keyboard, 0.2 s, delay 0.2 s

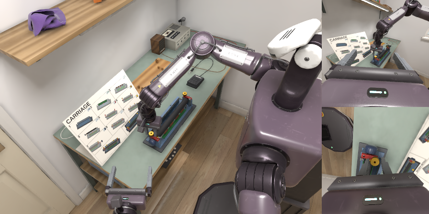R -99 934 662, 0 100 0, -97 0 26, 33. L -134 698 345, 4 10 99, 100 -1 -4, 110. Base. Camera 1032, -4 75 67, 100 5 0

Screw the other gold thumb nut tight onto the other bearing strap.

R> q1 x33
